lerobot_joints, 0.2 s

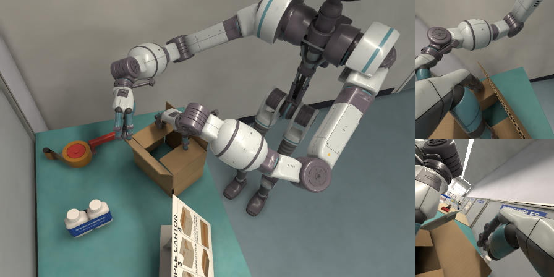R joints 28 48 -5 103 87 -44 -33, 727 -337 286, 51 38 -77, 60 48 63, 0, tips 20 61 147, 35 56 151, 5 64 154. L joints 67 8 -61 91 76 -78 -29, 563 -252 206, 0 -3 -100, 17 98 -3, 119, tips 22 12 152, 30 -130 153, 5 -131 154. Torso joints 562. Base. Camera 1120 206 1137, -54 -29 -79, -60 79 11
{"right_j1.pos": 28.1, "right_j2.pos": 48.4, "right_j3.pos": -5.1, "right_j4.pos": 102.7, "right_j5.pos": 87.2, "right_j6.pos": -44.1, "right_j7.pos": -32.6, "right_grip.pos": 0, "right_thumb_x.pos": 20.1, "right_thumb_y.pos": 61.0, "right_thumb_z.pos": 147.2, "right_index_x.pos": 35.0, "right_index_y.pos": 55.6, "right_index_z.pos": 151.4, "right_middle_x.pos": 4.9, "right_middle_y.pos": 63.5, "right_middle_z.pos": 154.1, "left_j1.pos": 67.3, "left_j2.pos": 7.5, "left_j3.pos": -61.2, "left_j4.pos": 91.0, "left_j5.pos": 76.3, "left_j6.pos": -77.6, "left_j7.pos": -29.3, "left_grip.pos": 100, "left_thumb_x.pos": 21.6, "left_thumb_y.pos": 11.9, "left_thumb_z.pos": 151.6, "left_index_x.pos": 30.0, "left_index_y.pos": -130.0, "left_index_z.pos": 153.4, "left_middle_x.pos": 5.4, "left_middle_y.pos": -130.9, "left_middle_z.pos": 154.5, "t1.pos": 562.2, "forward.pos": 0.0, "left.pos": 0.0, "turn_left.pos": 0.0}

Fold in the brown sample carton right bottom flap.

{"right_j1.pos": 23.0, "right_j2.pos": 50.7, "right_j3.pos": -2.5, "right_j4.pos": 107.6, "right_j5.pos": 87.3, "right_j6.pos": -43.7, "right_j7.pos": -30.7, "right_grip.pos": 0, "right_thumb_x.pos": 19.5, "right_thumb_y.pos": 58.4, "right_thumb_z.pos": 148.2, "right_index_x.pos": 32.0, "right_index_y.pos": 59.4, "right_index_z.pos": 153.5, "right_middle_x.pos": 4.8, "right_middle_y.pos": 61.5, "right_middle_z.pos": 153.6, "left_j1.pos": 67.1, "left_j2.pos": 7.5, "left_j3.pos": -61.3, "left_j4.pos": 90.9, "left_j5.pos": 76.1, "left_j6.pos": -77.4, "left_j7.pos": -29.2, "left_grip.pos": 99, "left_thumb_x.pos": 22.7, "left_thumb_y.pos": 8.9, "left_thumb_z.pos": 151.6, "left_index_x.pos": 30.0, "left_index_y.pos": -130.5, "left_index_z.pos": 152.9, "left_middle_x.pos": 5.2, "left_middle_y.pos": -128.4, "left_middle_z.pos": 155.3, "t1.pos": 562.0, "forward.pos": -0.1, "left.pos": 0.0, "turn_left.pos": 0.0}
